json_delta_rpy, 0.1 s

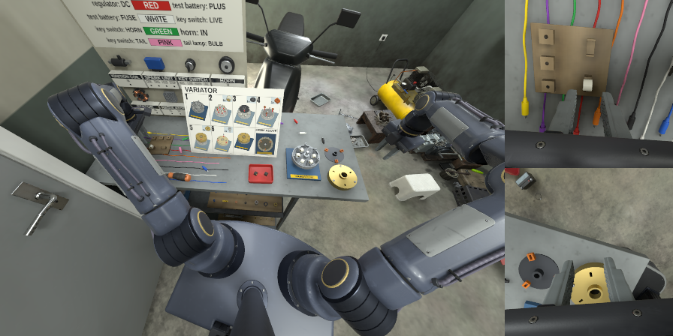R 566 -358 143, 0 0 -100, -82 -58 0, 34. L 392 640 89, 0 0 -100, -96 -29 0, 28. Base. Head 17 59. Camera 38 20 676, 50 15 -85, 29 -96 0

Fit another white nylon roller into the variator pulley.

{"left": {"position": {"x": -0.4, "y": 4.7, "z": -10.0}, "rotation": {"roll": 0.0, "pitch": 0.1, "yaw": 0.5}}}
